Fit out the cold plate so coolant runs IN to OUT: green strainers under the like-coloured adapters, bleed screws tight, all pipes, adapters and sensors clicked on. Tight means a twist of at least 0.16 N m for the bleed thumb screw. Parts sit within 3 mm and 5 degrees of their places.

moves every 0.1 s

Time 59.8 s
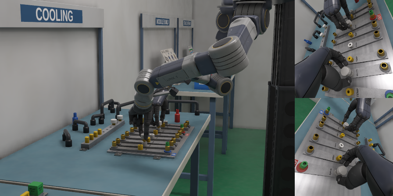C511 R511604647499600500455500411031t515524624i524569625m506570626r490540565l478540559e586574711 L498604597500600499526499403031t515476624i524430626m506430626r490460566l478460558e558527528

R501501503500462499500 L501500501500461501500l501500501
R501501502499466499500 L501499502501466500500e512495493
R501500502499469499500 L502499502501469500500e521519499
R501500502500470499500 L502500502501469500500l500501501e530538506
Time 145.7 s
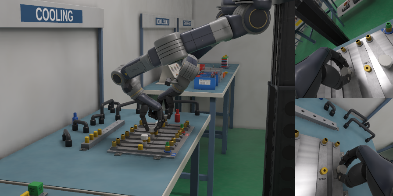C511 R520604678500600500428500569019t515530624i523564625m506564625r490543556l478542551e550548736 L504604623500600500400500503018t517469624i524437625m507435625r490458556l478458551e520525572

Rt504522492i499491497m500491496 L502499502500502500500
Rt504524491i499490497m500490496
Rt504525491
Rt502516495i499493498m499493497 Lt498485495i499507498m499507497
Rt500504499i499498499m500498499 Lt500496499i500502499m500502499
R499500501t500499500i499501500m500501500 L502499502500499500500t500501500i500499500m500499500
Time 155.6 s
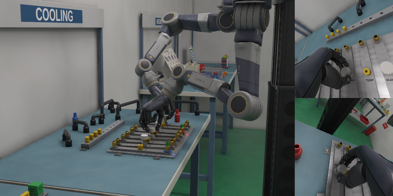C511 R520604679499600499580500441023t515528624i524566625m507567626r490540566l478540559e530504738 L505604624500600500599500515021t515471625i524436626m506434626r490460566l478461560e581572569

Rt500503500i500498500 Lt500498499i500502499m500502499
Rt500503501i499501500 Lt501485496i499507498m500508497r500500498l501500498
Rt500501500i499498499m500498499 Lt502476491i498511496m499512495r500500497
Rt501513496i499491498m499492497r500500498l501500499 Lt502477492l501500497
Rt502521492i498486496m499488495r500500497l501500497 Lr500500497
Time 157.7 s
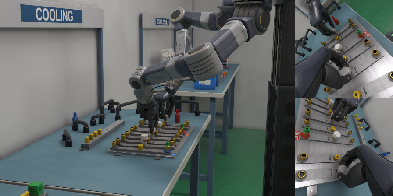C511 R521605678500600499423499436018t513531624i524562625m506564625r490542556l478542551e541498751 L505604623500600499472499404017t518469624i524437625m506437625r490457555l478458551e542533541

R501500502501519500500t505529488i498486495m500487494e515528512 L501499499500520500500
R501500502501519500500t507530487i497485494m500486493 L501499499500519499500t498470487
R501500502500519501500 L501499499500519499500
R501500502500519501500m499484493 L502499499499519500500e485496515
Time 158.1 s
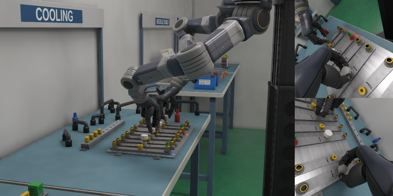C511 R521605678500600499408499460017t511532623i524563625m507566625r490543556l478542551e547510755 L504604623500600500446500416017t520468624i524436625m505437625r490457555l478458551e537532547

R500500502501520500500t510529488i497484494 L502499499499519500500
R500500502501520500500 L501499499499520499500t495471488i498518494
R500500502501520500500 L501499499499520499500
R500500502500520500500t512529488m498482493 L502499499499520500500t492472487i497519493e486495517
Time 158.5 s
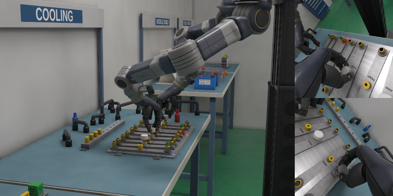C511 R521605677500600499401500488017t509532623i525562625m507567625r490543556l478542551e548520754 L504604623500600500425500434016t522467624i525435626m505437625r490457555l478458551e531531554

R500500502500520500500e500523491 L502499499499520500500
R500500502501520500500t514529488 L502499499499520500500t490472488
R500500503501520500500 L501499499499520500500
R501500503501520500500t517529487m498481492 L501499499499520499500t488473488
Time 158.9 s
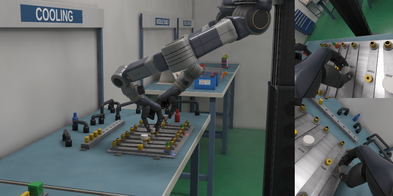C511 R521605677500600499401500516016t509532623i525560625m507567626r490543556l478542551e549531750 L504604623500600501409500458015t524466624i523435626m505437625r490457555l478458551e526529561

R501500504501514500500 L501499499499514500500
Lt485474488m501514493
R501500504501503500500t517528488m499480491
Lt483474488
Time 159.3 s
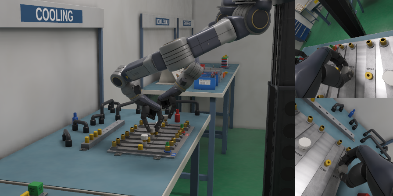C511 R521605677500600500403500523015t509533623i525560625m506568626r490543556l478542551e549535747 L504604623500600501406500465015t524466623i523435626m505437625r490457555l478458551e524528563

Rt518528488
Rt515524490i497488496m500482493 Lt488477490i499517494m501512494
Rt507510497i498495498m500492497 Lt493491497i500507498m501505498
R500500504500501500500t499500500i500501500m500501500 L501499499499500500500t500501500i500499500m500499500
Rt499498500i499502500m499502500 Lt499502500i499498500m500498500
R500499504t500497500i499503500m499502500 Lt499503500i499497500m500497500
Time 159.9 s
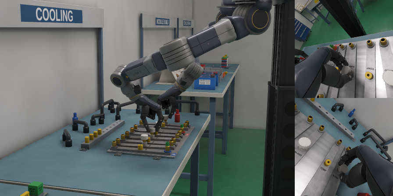C511 R521605677500600499403500524020t509531623i526563625m506570626r490543556l478542551e550535748 L504604623500600500406500465019t525468624i524432626m505435625r490457555l478458551e524528563

R499493504501503501500t500496500i499504500m500503500 L502500499499483500500t499504500i499497500m500497500e507502487
R497484503500503501500t503491501i499507500m500505500r500500503l500499503 L502500500499461500500t496509501i499494500m500493500r500502504l500501503
R484480502500505500500t504492501i499508500m501502499r500499504e495493500 L503500499500449500500t493508501i500494500m501494500e530510459
R468480504500509500500t505494501i498506500m501499499r500498507l501498506e492493498 L503499498500446500500t493506501i501498500m501497500r500502507l501502506
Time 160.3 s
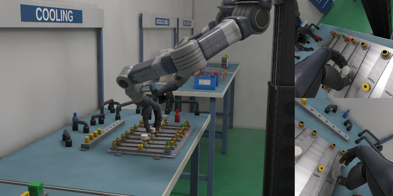C511 R516598679500600500405500531035t512523624i525572625m506574626r490542559l478541554e549533748 L504604623500600499442499419034t520476624i523426626m505428625r490459559l478460553e532531552

R458486506500511500500i499502500l500499503e491496495 L502499498500447500500t495503500i501501500m501500500r500500504l501501503
R454492509500511500500r500500504l500500503e490498493 L501500500500449500500t497501500r500500504
R453496510500512501500t501500500i500499500r500500502l500500502e488498490 L501493501501464500500t498501500m501500500l500500502
R452498510500512501500r500500502e486498487 L501484502501483500500i500501500r500500502
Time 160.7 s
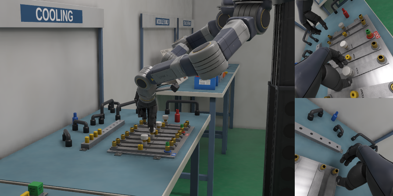C511 R495595683500600500412500547035t515521624i524572625m506572625r490541564l478540558e544532745 L504602623501600500500500400035t516478625i524427626m506428625r490459564l478461557e545531538

R452499510500512501500e485498485 L501473501500492500500r500500502
R452501510500512501500r500499502l501500501e484499483 L501464501500492501500l501500502
R452502510500511501500e483498481 L501465500500492501500r500501501
R452502509500511500500e482498477 L501474500500494500500
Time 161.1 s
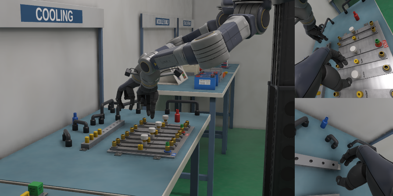C511 R473596687500600500422500562035t515521624i524572625m506572625r490540566l479540559e537531737 L504589623500600499512499401035t515478625i524428626m506428625r490459566l479461559e546523534

R452503509500512500500l500499501e481497473 L501485500
R452504510500512501500e480496470
R453505510500512501500e480496465 L501499500
R454506509500511501500e481495460
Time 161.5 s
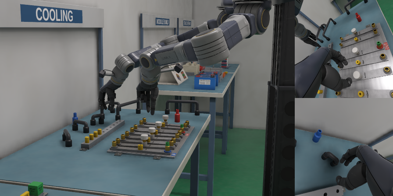C511 R452598691501600499434501575035t515521624i524572625m506572625r490540566l479539560e529530724 L504586623500600499513499401035t515478625i524428626m506428625r490460566l479461559e546521533

R463505508500509501500
R474503506501507501500
R487502504 L501499501500499500500
R496500502
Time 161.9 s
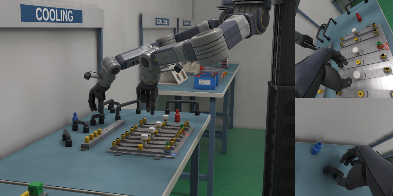C511 R442600693501600500441501581035t515521624i524572625m506572625r490540566l479539560e524528711 L504586623500600500514499401035t515478625i524428626m506428625r490460566l479461559e546521533

R500499501500500501500 L502500501500500500500
hold
R502499501500500501500t500501500i500499500m500498500
R503504500t500504500i500496500m500495500
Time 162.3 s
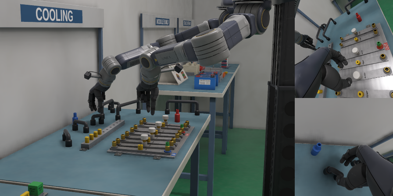C511 R441600693500600500441500581035t515522624i524571625m506572625r490540566l479539560e524528711 L504586623500600500514499401035t515478625i524428626m506428625r490460566l479461559e546521533

R504511500 L501499500
R503515500t500501500i499500500m500499500
R502514500500500501500t501510498i499496499m500496498r500501498l500501499
R501509500t500499500i499500500m500499500r500501500l500501500
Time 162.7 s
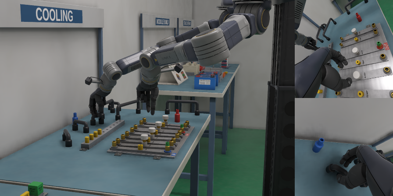C511 R442606693499600500441500581023t515529623i523567625m506566624r490540566l479539559e525531709 L504586623500600500514500401035t515478625i524428626m506428625r490460566l479461559e546521533

Rt501508498i500495499m500495499r500500499l500500499
Rt499496501i501502501m500502501
R502499500t500503500i500499500m500499500
Rt499497502i500501501m500500501r500500501l500500501
Rt500502500i500496500m500496500
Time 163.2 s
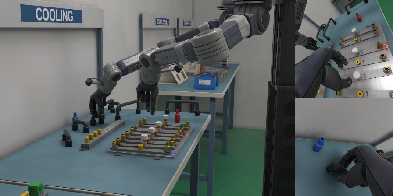C511 R442607693499600500441499581022t515528624i523567625m506565625r490540566l478539559e525531708 L504586623500600500514500401035t515478625i524428626m506428625r490460566l479461559e546521533

R501499501t500503500i500496500m500496500
Rt500505500i500495500m500495500
Ri500495500m500496500
Rt500503500i500495500m500495500
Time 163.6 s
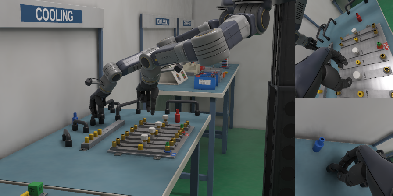C511 R442607693499600500441499581014t515532625i524561626m506560625r490540566l478539560e525531708 L504586623500600500514500401035t515478625i524428626m506428625r490460566l479461559e546521533

Rt500499500i500495500m500501500
Rt500504499i500499499m500499499r500500499
Rt501509497i499498498m500497498r500500497l501500497
R502494500i499499499
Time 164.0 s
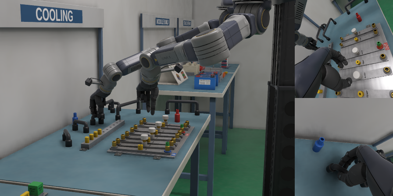C511 R442607693499600500441499581012t515533624i524560625m507560625r490540564l479539558e525531708 L504586623500600500514500401035t515478625i524428626m506428625r490460566l479461559e546521533

R502485500t501508498i499497499r500500497
R501473501r500500497l501500498
R502464501t500506499l500500498e496483512
R502458501m499496499r500500497l500500498
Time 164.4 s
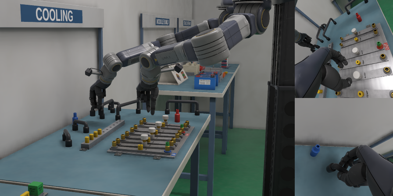C511 R442594693499600500441499581012t515533624i523560625m507560625r491540561l479539555e524527713 L504586623500600500514500401035t515478625i524428626m506428625r490460566l479461559e546521533

R502458501i500496499l500500498
R502466500
R502476500t500507498r499501498l500501498
R501487500
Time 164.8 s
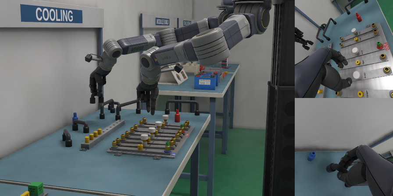C511 R442581693499600500441499581012t515532624i524560625m506559625r490540559l479540553e523521717 L504586623500600500514500401035t515478625i524428626m506428625r490460566l479461559e546521533

hold
Rr500502499l500501499
hold
hold
B500500493
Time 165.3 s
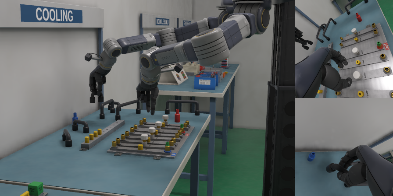C511 R442581693499600500441499581012t515533624i524560625m506559625r490542557l478541552e523521718 L504586623500600500513500401035t515478625i524428626m506428625r490460566l479461559e546521533

B500500478
B501501460
B501501448
R501499502 B501500443
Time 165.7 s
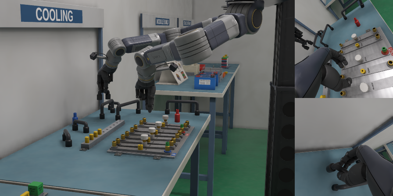C511 R448581710499600500450499587012t515533624i524560625m506560625r490542557l478541552e531521726 L502586634500600500503500400035t515478625i524428626m506428625r490460566l479461559e534521540

B501500447
B501501458
B501501476
hold
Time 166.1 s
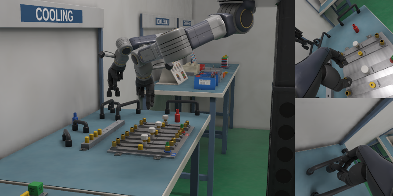C511 R458581731499600500461500592012t515533624i524560625m506560625r490542557l478541552e542521736 L502586648500600499490499401035t515478625i524428626m506428625r490460566l479461559e521521550

hold
hold
hold
hold
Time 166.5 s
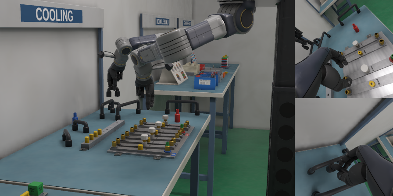C511 R458581730499600500461499592012t515533624i524560625m506560625r490542557l478541552e542521735 L502586647500600500490500400035t515478625i524428626m506428625r490460566l479461559e521521550

R510499494500497500500 L496499499500496500500t500496500i500505500m500504500
R521499485500494500500 L489500496500492500500t500496499i500504499m500502499
R533500477500491500500 L483500492500487500500t500492499i499505499m500504499r500500497l500500498
R541501471500488500500e519508521 L478500490500483500500t500499500i500502500m500501500r501500500l500501500
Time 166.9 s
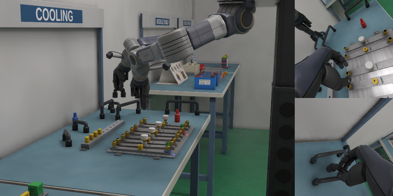C511 R468581722499600500451499587012t515533624i524560625m506560625r490542557l478541552e547523741 L495586645501600500505500400025t515473624i523433625m506432625r490460564l479461558e522521549

R544502468500487500500e518507518 L475500490500481501500t500496500i500503500m500502500r500500499l500500499
R544503467500487499500e516508514 L475500490500481501500t499502500i500499500r500500502l500500501
R544504467500487499500e514508511 L475501490500481500500i500499500m500501500
R544504468500487499500e512508508 L474501490500481500500
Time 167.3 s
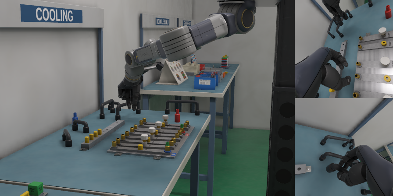C511 R487582708499600500435499576012t515533624i524560625m506560625r490542557l478541552e554526748 L484587641501600500534499406025t515474624i523433625m506433625r490460566l478461559e524520547

R544505468499487499500e510508506 L475501491500482501500
R544506467499487499500e508508503 L475501491500482501500
R545506467500487499500e505508500 L475502490500481500500
R544507468500487500500e502508497 L475502490500481500500
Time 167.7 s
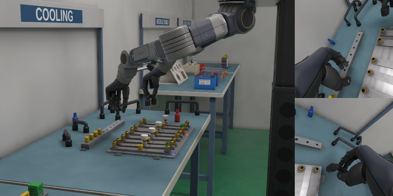C511 R504584695499600500423500563012t515533624i524560625m506560625r490542557l478541552e558530750 L473588637501600500556499417026t515474624i524433625m506433625r490460566l478461559e523519547

R544508468500487500500e500509495 L476502491500481501500
R543509467500487499500e497510491 L475502491500481501500
R543510468500487499500e495510488 L475503490500481500500
R543511468500486500500e493511485 L475503490500481500500
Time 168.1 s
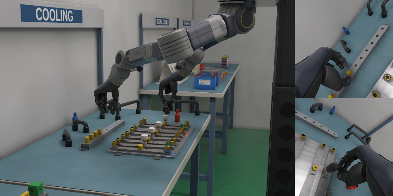C511 R525589679499600500410499544012t515533624i524560625m506560625r490542557l478541552e557534746 L460589632501600500580499440026t515474624i524433625m506433625r490460566l478461559e522521550

R543513469500487500500e492513482 L475503491500481501500
R540514470500488499500e492514479 L476504491500481501500
R532512477500490499500e494511482 L476504490499481500500
R522509484500493500500 L475504490499481500500
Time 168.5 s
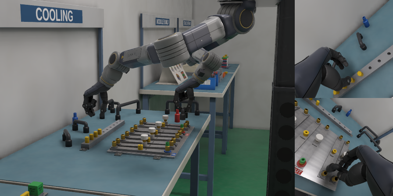C511 R540595668500600500404500529012t515533624i524560625m506560625r490542557l478541552e553540737 L449591627501600500594499465026t515474624i524433625m506433625r490460566l478461559e519524554

R511505493 L475505491500482501500
R504502499500499499500 L476505491500482501500
L476505491500481501500e489502519
L476506491500481500500
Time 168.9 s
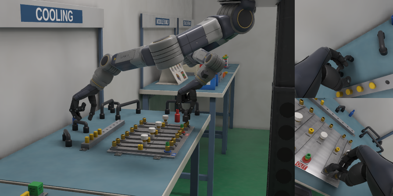C511 R542596666500600500404500527012t515533624i524560625m506560625r490542557l478541552e553541735 L438594623500600501600500493026t515474624i524433625m506433625r490460566l478461559e516527561

L476507491499481500500
L477508491499481501500
L477508491500482501500
R501499500 L479508491500483501500
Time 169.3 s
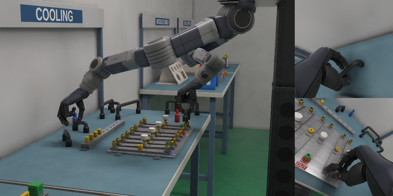C511 R542596666500600500404500527012t515533624i524560625m506560625r490542557l478541552e553541735 L427598619500600500598500521026t515474624i524433625m506433625r490460566l478461559e511528572

L484507493500486501500
L489505496500490500500
L495502498499495500500
hold
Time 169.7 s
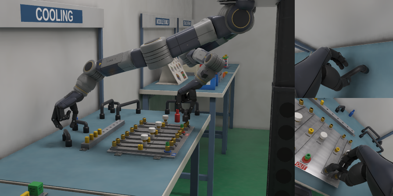C511 R542595666500600500404500527012t515533624i524560625m506560625r490542557l478541552e553541735 L422600617500600500594500533026t515474624i524433625m506433625r490460566l478461559e509529580

hold
hold
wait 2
L501498501
hold
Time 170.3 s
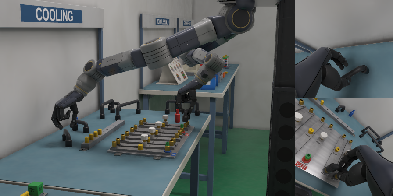C511 R542595666500600500404500527012t515533624i524560625m506560625r490542557l478541552e553541735 L422600617500600500594500533026t515474624i524433625m506433625r490460566l478461559e509529580

hold
hold
R501501500500499501500
R502503500501498501500
R502504500
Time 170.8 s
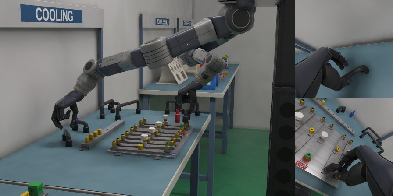C511 R542596666500600501403499525012t515533624i524560625m506560625r490542557l478541552e553541735 L422600617500600500594500533026t515474624i524433625m506433625r490460566l478461559e509529580

R501504500
R501506500
R501508500
R501509500
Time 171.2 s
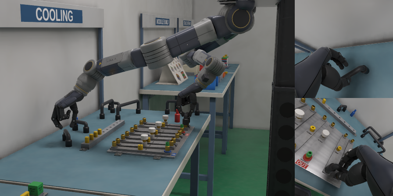C511 R542600666500600501403499525012t515533624i524560625m506560625r490542557l478541552e553542735 L422600617500600500594500533026t515474624i524433625m506433625r490460566l478461559e509529580

R501509500
R501505500500499500500
hold
hold
Rt500504499i500498500m500498499
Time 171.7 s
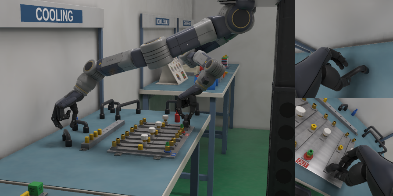C511 R542601666500600501403500524012t515533624i524560625m506560625r490542557l478541552e554542735 L422600617500600500594500533026t515474624i524433625m506433625r490460566l478461559e509529580

R501500500t499500500i500499500m500499500
Rt500498500i500502500m500502500
R501500499t500497500i500503500m500503500
R501503494499501500500t500497500i500505500m500504500
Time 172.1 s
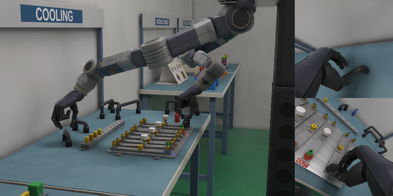C511 R542602666500600501403500524015t515531625i524561625m506561626r490542557l478541552e554542735 L422600617500600500594500533026t515474624i524433625m506433625r490460566l478461559e509529580

R501506488499503501500t500493500i500508500m500509500r500500502l500500502
R500511484499502501500t500491500i500510500m500511500r500500503e498510484
R501515485r500500504l501498505
R501516491r500500504
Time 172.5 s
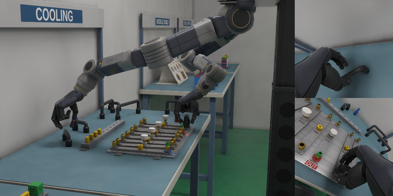C511 R542606660499600500404499527035t515522624i524572625m506572626r490542560l478540555e553547729 L422600617500600500594500533026t515474624i524433625m506433625r490460566l478461559e509529580

R501515497r500498504l500500503
R501514500r500498504l500500502
R503517500r500498505
R505517499r500499507
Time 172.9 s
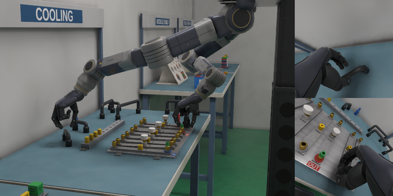C511 R540609660498600501404498527038t514520624i524573626m506574626r490541559l478539558e554548728 L422600618500600500594500533026t515474624i524433625m506433625r490460566l478461559e509528580

R506515499r500499509l500500501
R506508498r500499510
R506500500r500499511e499498503
R505491507r499499510l501500501
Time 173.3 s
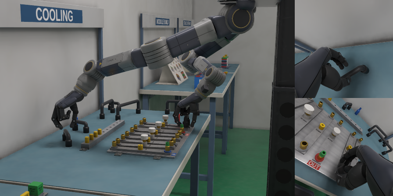C511 R541608659499600501404499526038t514520624i524573626m506574626r490540564l478539559e553547728 L422600618500600500594500533026t515474624i524433625m506433625r490460566l478461559e509529580

R504484516r499500507
R502482518r500500501
R502487515r500501497
R502494508
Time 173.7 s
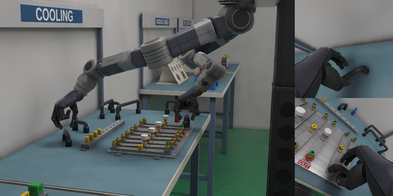C511 R542602666499600500404499527038t515520624i524573626m506574626r490540569l479539560e554543735 L422600618500600500594500533026t515474624i524433625m506433625r490460566l478461559e509529580

Rr500501497
Rr500500498
hold
Rt500505500i500495500m500495500 L502500501
